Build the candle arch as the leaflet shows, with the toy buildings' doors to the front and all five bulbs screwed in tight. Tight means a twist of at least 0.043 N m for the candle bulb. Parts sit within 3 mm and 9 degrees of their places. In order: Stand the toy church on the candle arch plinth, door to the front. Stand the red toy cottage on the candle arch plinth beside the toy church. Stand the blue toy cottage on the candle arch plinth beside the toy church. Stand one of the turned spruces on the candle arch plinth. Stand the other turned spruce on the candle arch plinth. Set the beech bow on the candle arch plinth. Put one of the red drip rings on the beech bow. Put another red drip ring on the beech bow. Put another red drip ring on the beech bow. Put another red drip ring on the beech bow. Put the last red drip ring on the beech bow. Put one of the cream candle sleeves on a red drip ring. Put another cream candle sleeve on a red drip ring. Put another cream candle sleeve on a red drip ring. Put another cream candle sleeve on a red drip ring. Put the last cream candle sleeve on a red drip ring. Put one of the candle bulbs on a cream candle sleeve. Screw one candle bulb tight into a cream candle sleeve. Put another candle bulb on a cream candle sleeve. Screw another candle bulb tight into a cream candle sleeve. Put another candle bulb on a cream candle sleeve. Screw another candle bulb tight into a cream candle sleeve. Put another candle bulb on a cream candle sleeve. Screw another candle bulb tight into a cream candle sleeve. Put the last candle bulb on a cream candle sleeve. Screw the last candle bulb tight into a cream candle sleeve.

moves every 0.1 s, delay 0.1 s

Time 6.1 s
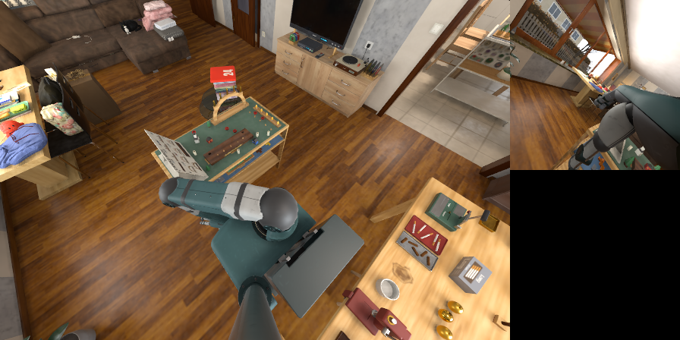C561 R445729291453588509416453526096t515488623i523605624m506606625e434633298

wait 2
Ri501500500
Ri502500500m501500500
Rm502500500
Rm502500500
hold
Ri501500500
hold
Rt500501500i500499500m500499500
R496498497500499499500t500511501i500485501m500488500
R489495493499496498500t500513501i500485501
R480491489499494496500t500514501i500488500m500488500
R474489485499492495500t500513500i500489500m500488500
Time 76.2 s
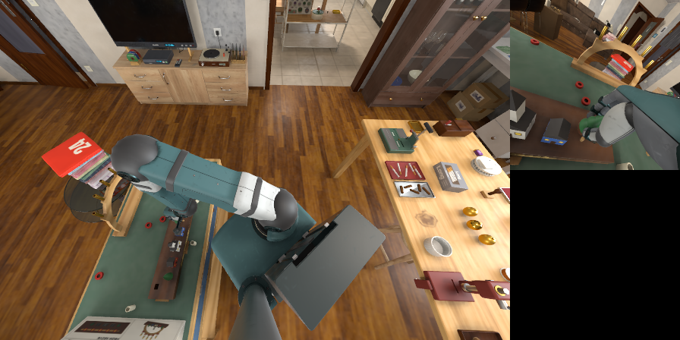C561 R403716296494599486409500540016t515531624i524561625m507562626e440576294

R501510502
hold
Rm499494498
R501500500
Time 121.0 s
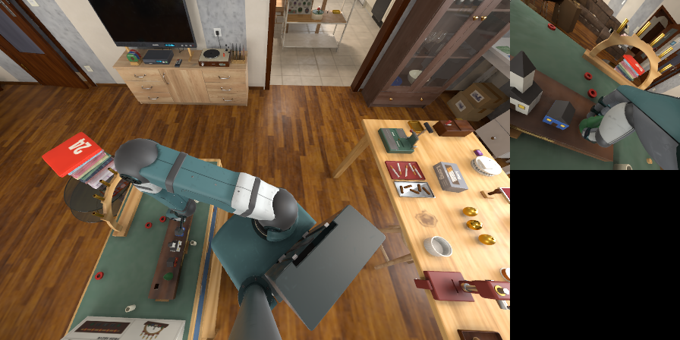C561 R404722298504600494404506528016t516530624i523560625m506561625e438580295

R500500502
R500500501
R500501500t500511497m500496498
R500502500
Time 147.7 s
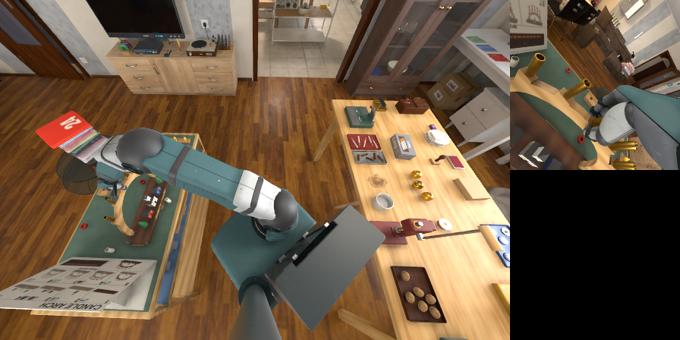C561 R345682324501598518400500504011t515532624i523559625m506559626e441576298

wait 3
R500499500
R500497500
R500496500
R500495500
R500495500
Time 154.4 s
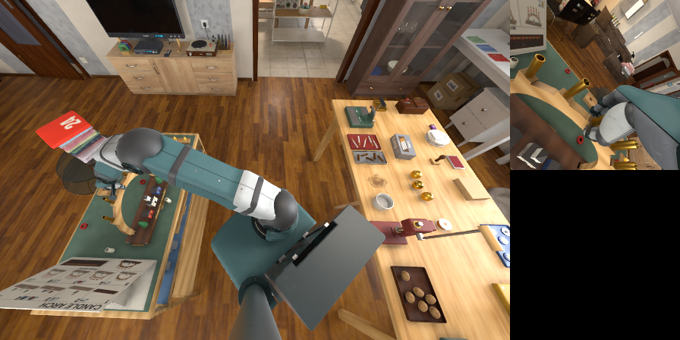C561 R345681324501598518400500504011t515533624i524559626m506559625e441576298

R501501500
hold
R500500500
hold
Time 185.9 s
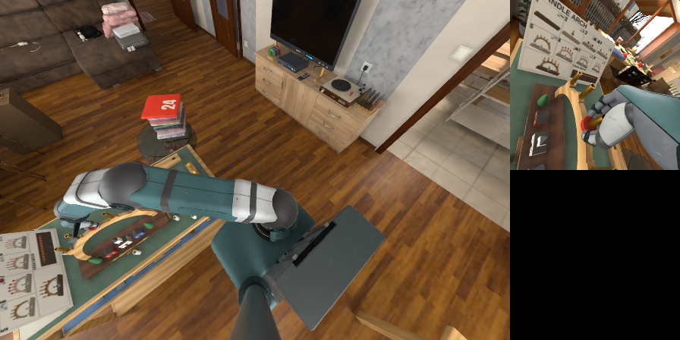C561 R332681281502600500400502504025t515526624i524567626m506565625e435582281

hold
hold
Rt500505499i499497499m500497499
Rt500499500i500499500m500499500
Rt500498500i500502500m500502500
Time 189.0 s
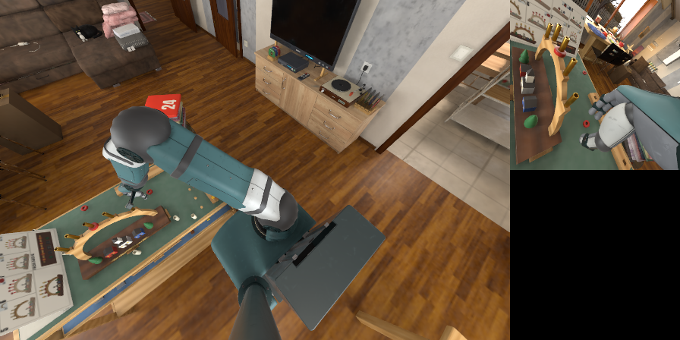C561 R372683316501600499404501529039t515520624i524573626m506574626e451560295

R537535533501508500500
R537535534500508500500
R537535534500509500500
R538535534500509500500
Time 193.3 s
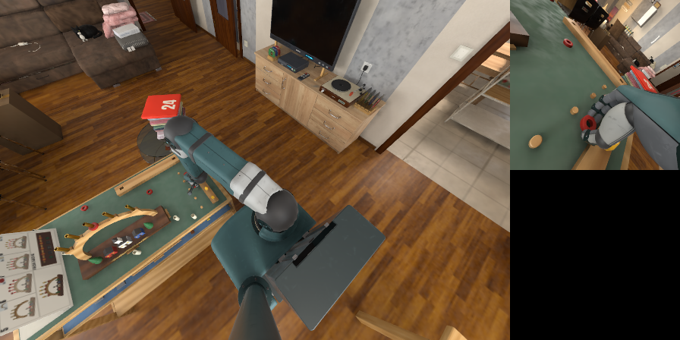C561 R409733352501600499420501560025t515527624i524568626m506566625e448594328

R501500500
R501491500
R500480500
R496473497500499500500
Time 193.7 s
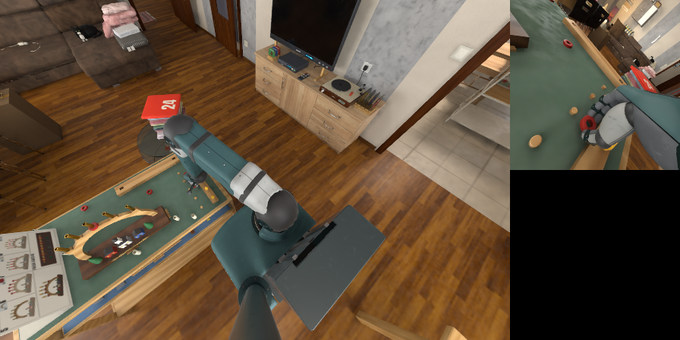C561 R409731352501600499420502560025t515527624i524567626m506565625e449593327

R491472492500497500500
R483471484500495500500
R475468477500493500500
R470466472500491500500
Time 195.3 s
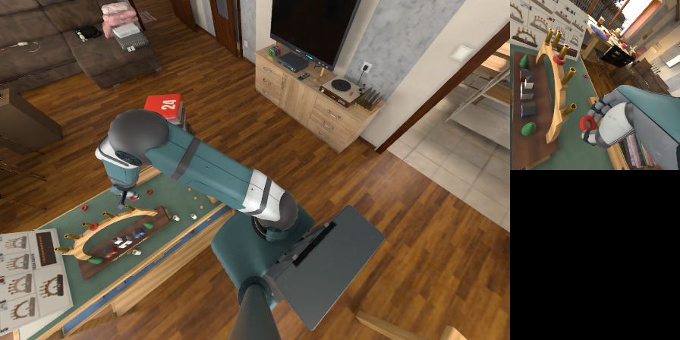C561 R363677311502600500403502523025t515527624i524567626m506565625e450560294

R464471465500493500500
R462475464500493500500
R461480463500493500500
R460487462500493500500
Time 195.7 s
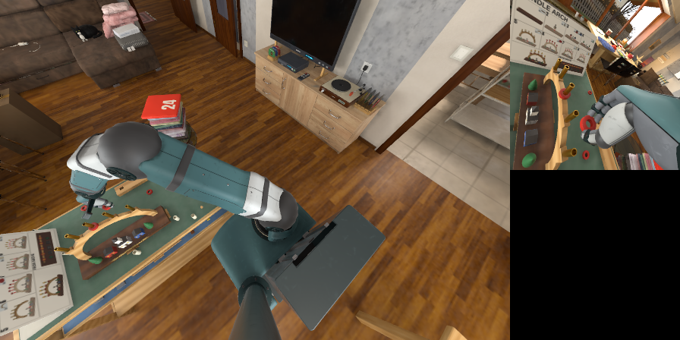C561 R348665297502600500401502514025t515527624i524567626m506565625e448561288

R459492461500494501500
R460497462499494501500
R462499464500495501500
R468502469500495501500
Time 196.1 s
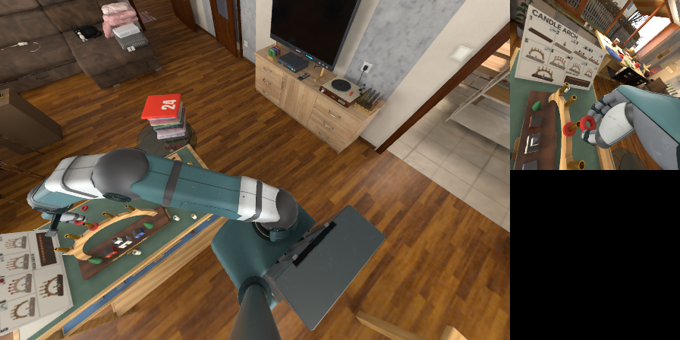C561 R331663282502600500400502505025t515527624i524567626m506565625e441571282

R473505474500496501500
R480509480
R486511486500498501500
R493513493
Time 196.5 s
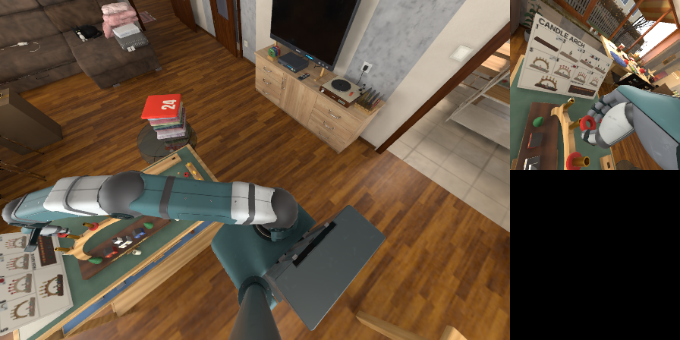C561 R321665272502600500400502500025t515527624i524567626m506565625e434585277

R497512497
R499508499
hold
hold
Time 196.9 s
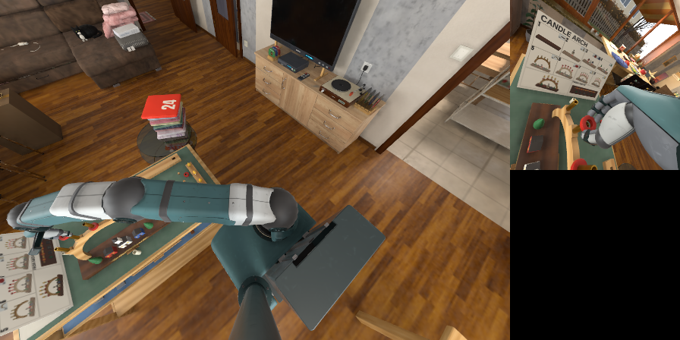C561 R320669271501600500400501499025t515527624i524567626m506565625e432591276

hold
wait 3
R500500501t501511497m500496499
R499500502
R499501502
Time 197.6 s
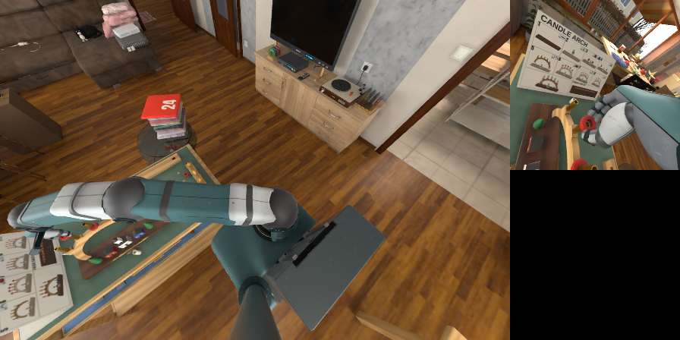C561 R319669271501600500400501499025t515527624i524567626m506565625e432591276

R499503501
R500504499
R500505499
R500506499
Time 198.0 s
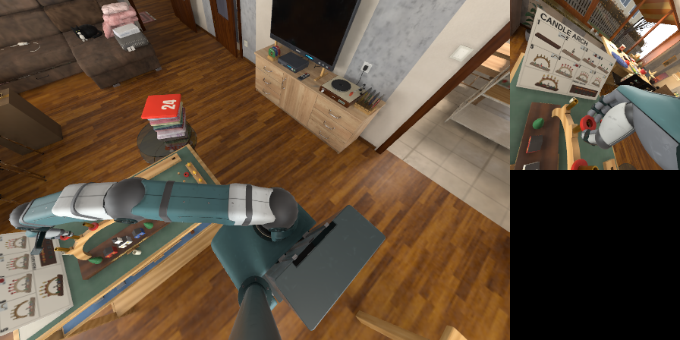C561 R319671271501600500400501499025t515527624i524567626m506566625e432592277

R500506500
R500506500
R500505500
R500505500
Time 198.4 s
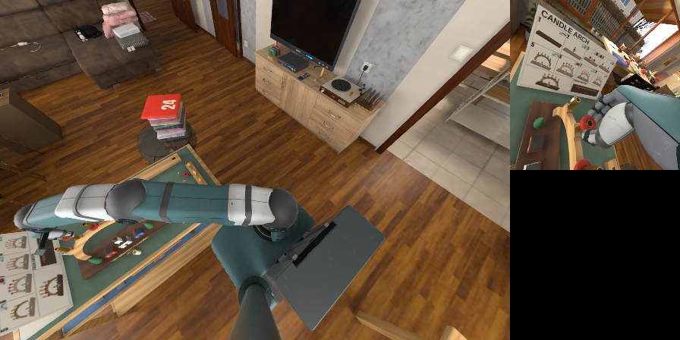C561 R319673271501600500400501499025t515527624i524567626m506566625e432593276

R500505500
R501506500
R501506500
R500506500
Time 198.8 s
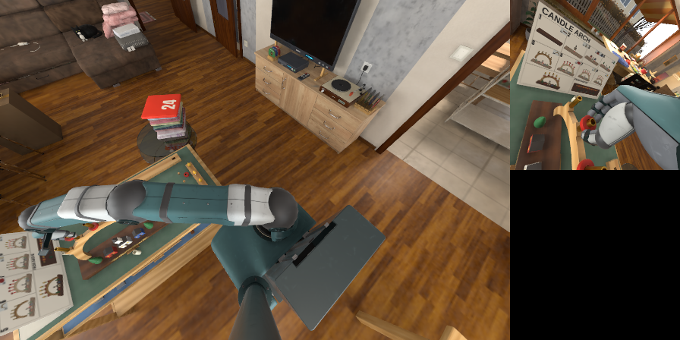C561 R319676271501600500400501499025t515527624i524567626m506566625e431595276

R500505500
R500506500
R501506500
R500506500
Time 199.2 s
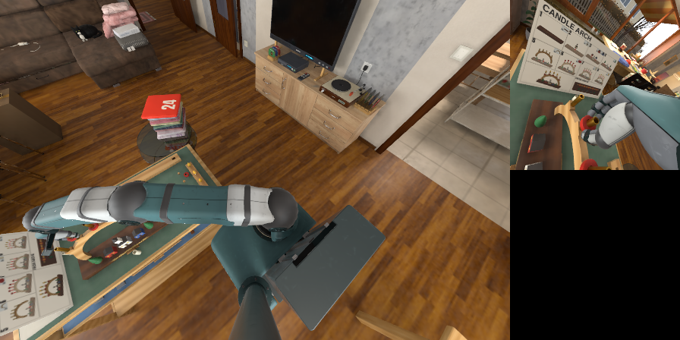C561 R319678271501600500400501499025t515527624i524567626m506566625e431596276

R500505500
R500505501
R500506501
R500506500
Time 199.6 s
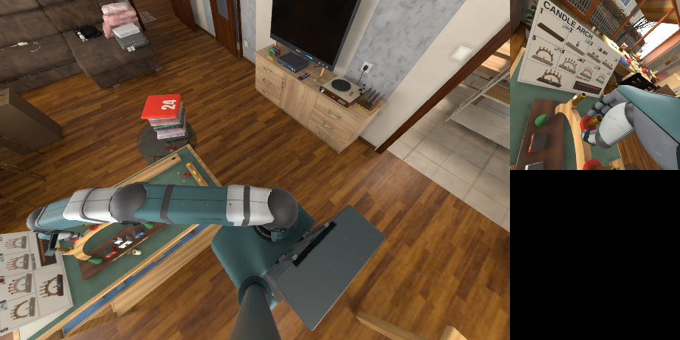C561 R319680271501600500400501499025t515527624i524567626m506566625e431598276

R500506500
R500504500
hold
hold
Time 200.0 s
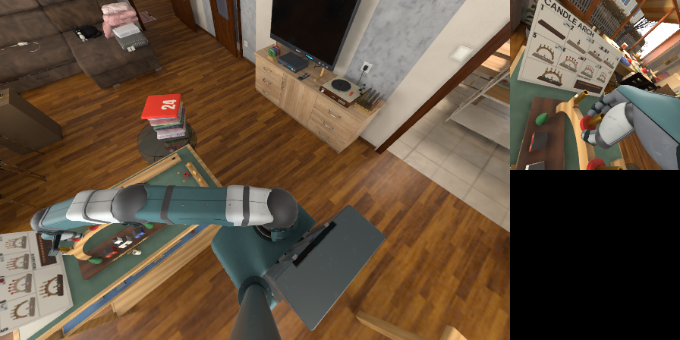C561 R319683271501600500400501499025t515527624i524567626m506566625e430599276

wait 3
Rt500505499i500496499m500498500
Rt500499500i500499500m500499500
Rt500498500i500502500m500502500
Rt500496500i500505500m500504500
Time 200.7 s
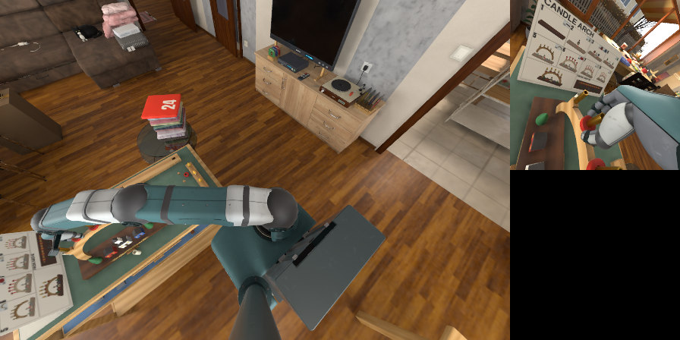C561 R319682271501600500400501499027t515525624i524567626m506566626e430599276

Rt500495500i500507500m500507500
Rt500496500i500505500
Rt500498500i500502500
Ri500499499
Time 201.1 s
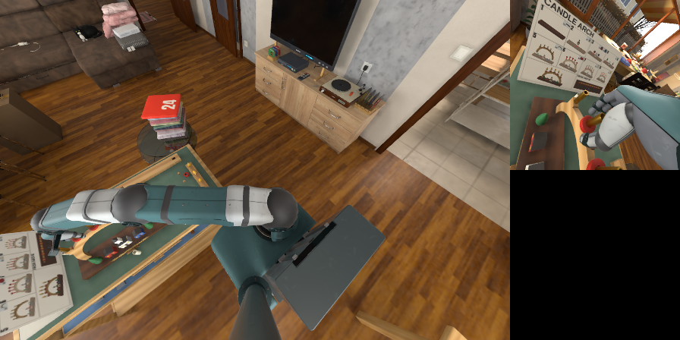C561 R319682271501600500400501499038t515521624i524574626m507573626e430599276

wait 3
R501487500t500499500i500501500m500501500
R500474500
R500465500
R501467501
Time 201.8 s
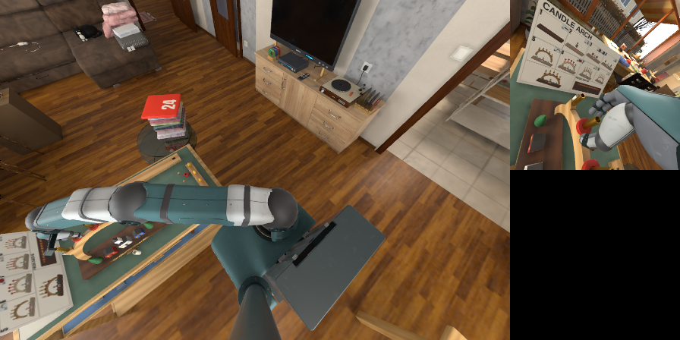C561 R319677271501600500400501499039t515520624i524573625m507574626e431596276

R502471503
R505478506500501499500
R509485511500502499500
R513491517500503500500
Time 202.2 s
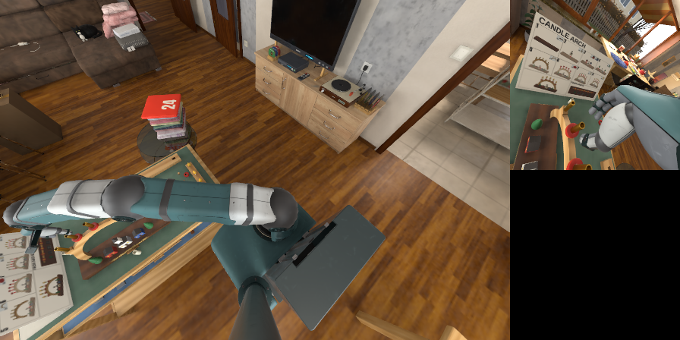C561 R320666272501600500400501499039t515520624i524574625m507574626e433588277

R520495525500504500500
R526498533500505500500
R530500538500506500500
R531504541500506500500
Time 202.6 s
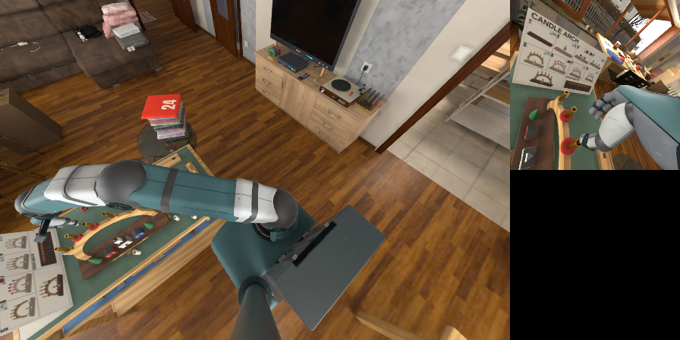C561 R327663282501600500400501504039t515520624i524574625m507574626e438577281

R532509542500507500500
R532515542500507499500
R532521542500507499500
R531526541500507500500
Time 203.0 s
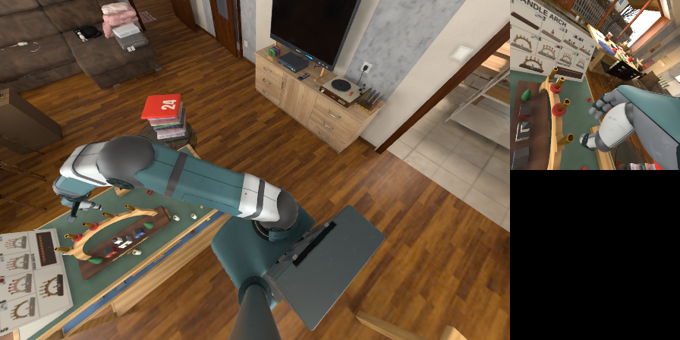C561 R340667298501600500401501514039t515520624i524574625m507574626e444567288

R531529540500507500500
R531530540500507499500
R530530540500508499500
R530530540500508500500
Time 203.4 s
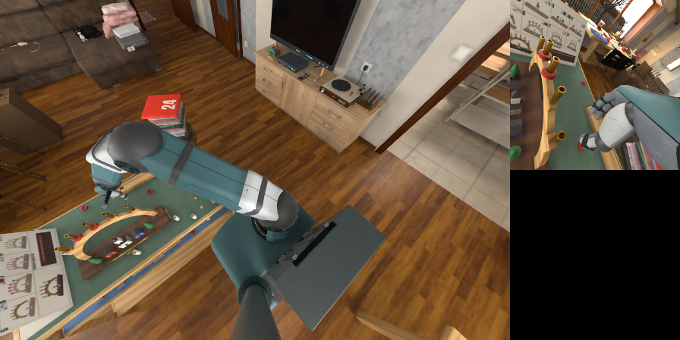C561 R353678314501600500403501524039t515520624i524574625m507574626e446567295

R530530540500508500500
R531530539500508500500
R530531539500508500500
R530530539501508500500
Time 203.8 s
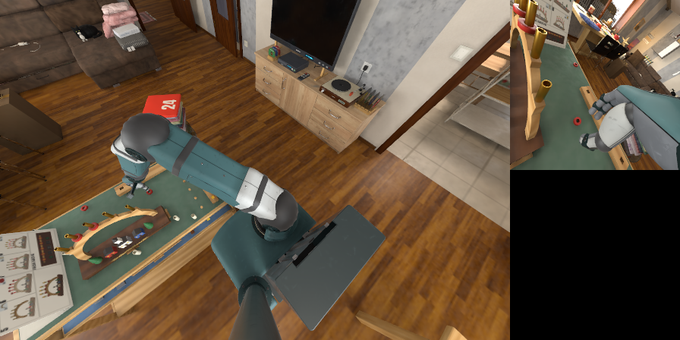C561 R365690329501600499407501536039t515520624i524574625m507574626e446570303

R530530539500508500500
R531530539500509500500
R531530539500509500500
R530530539501509500500
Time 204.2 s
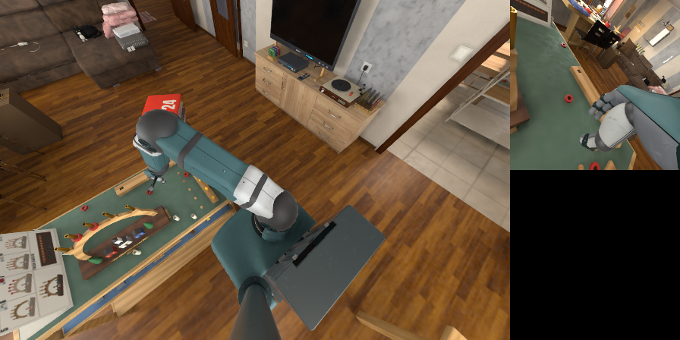C561 R377703345501600499412501547039t515520624i524574625m507574626e447576313

R528528537501508500500
R527526534501508500500
R523522529500507500500
R519518525500506500500
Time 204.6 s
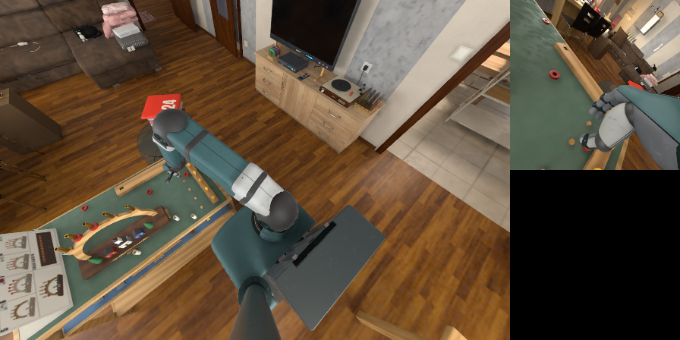C561 R389715359500600499418501557039t515520624i524574625m507574626e448584323

R514514519501504500500
R511510514501503500500
R507505508
hold
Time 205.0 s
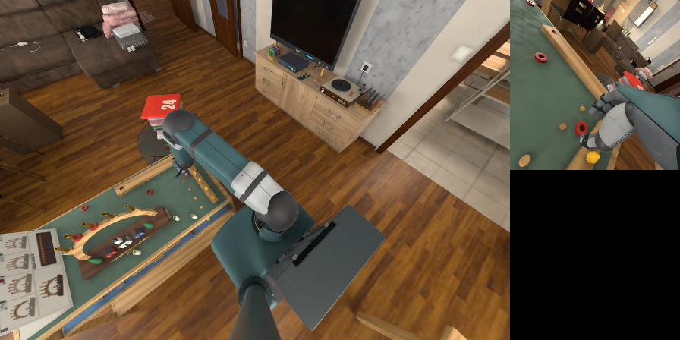C561 R395721367500600500421501562039t515520624i524574625m507574626e450589328

hold
hold
R500500501
R500500500
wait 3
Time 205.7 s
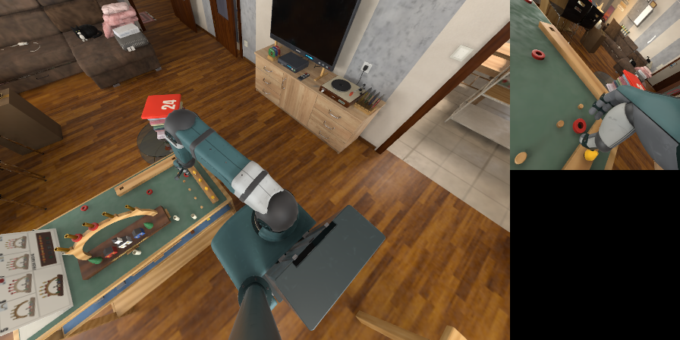C561 R396721368500600500422500562039t515520624i524574625m507574626e451590329

R497510502
R494520505499500499500
R494525505
R495523505
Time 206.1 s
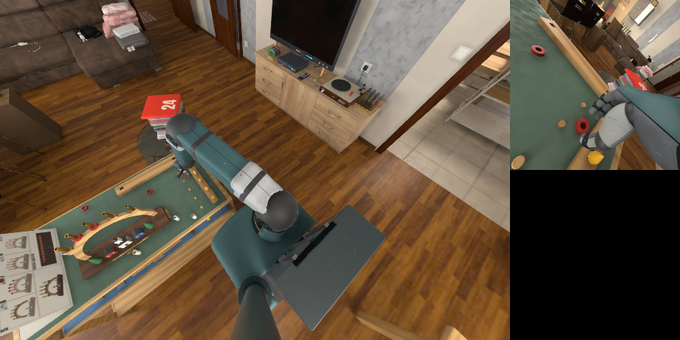C561 R394727369501600499422502562039t515520624i524574625m507574626e450594329

R497519502
R499514501
R500508500
hold
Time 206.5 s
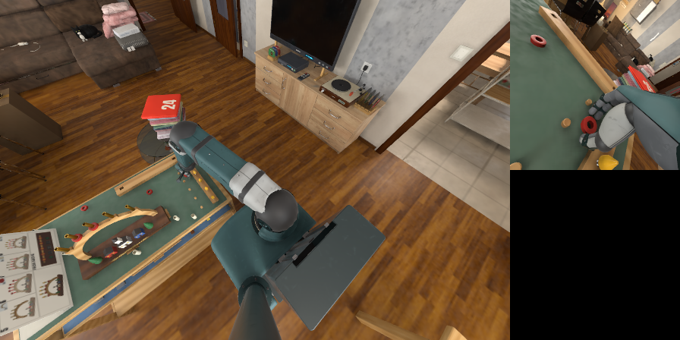C561 R393734370501600499422502562039t515520624i524574625m507574625e448602330

hold
R502501500t500505500i500496500m500495500
hold
Rt500505500i500496500m500495500
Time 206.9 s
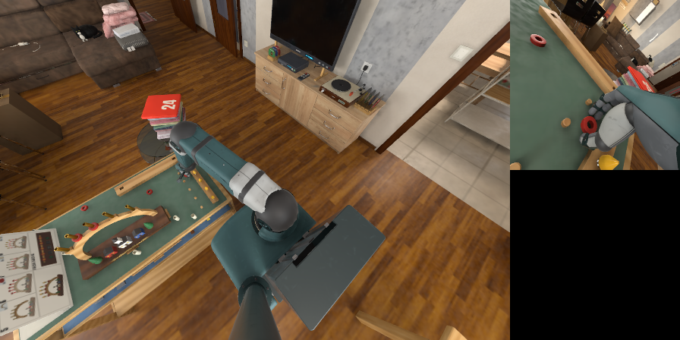C561 R393734370501600499422501562035t515522624i524572625m507572625e448602331

Rt500504500i500496500m500495500
Rt500504500i500496500m500495500
Rt500504500i500495500m500495500
R500501499t500499500i499495500m500501500
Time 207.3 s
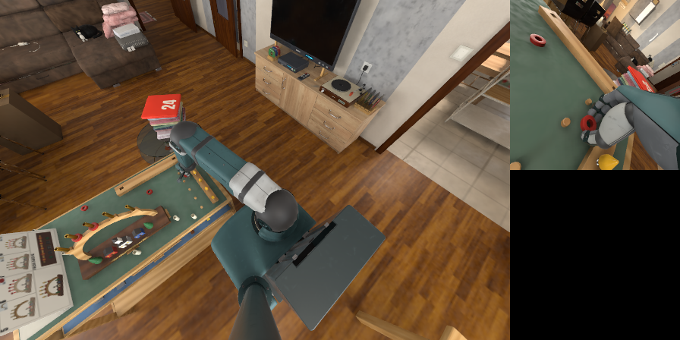C561 R393734370501600499422501562027t515526625i524568625m507566626e448602331

Rt500503499i499499499m500499499
R501502499t501508498i499498499m500497499
Rt501513497i499497499m500495498
R501501499t501511497i499496499
Rt501510498
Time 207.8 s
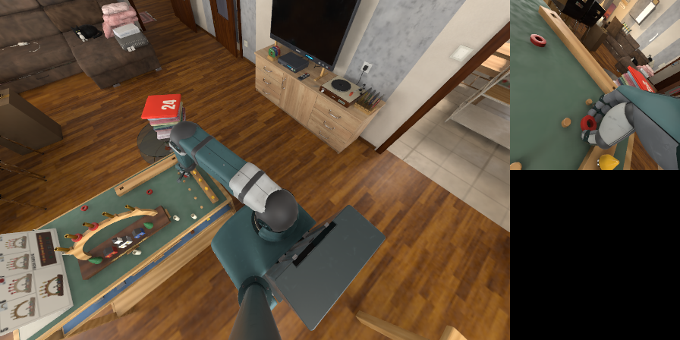C561 R393734370501600499422501562025t515527624i524568625m507566625e448602331

Ri500495499m499495498
R501499500t500509498
R501490500
R501478500
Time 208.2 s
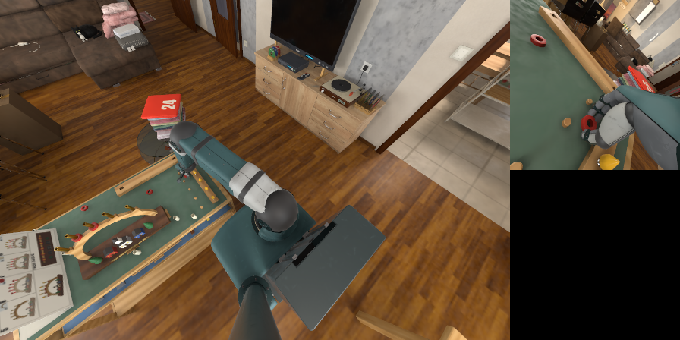C561 R393734370501600499422501562025t515527624i524568625m506566625e448602330

R504472501500501500500
R510471503500502500500
R519472506500503500500
R527471509500504499500
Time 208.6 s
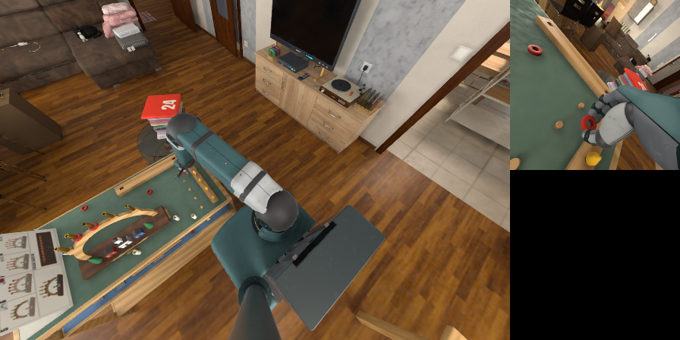C561 R395724370501600499423501563024t515527624i524568625m506565624e450592330

R535469511499506499500
R540466512499507500500
R542465513500508500500
R543465513500508500500
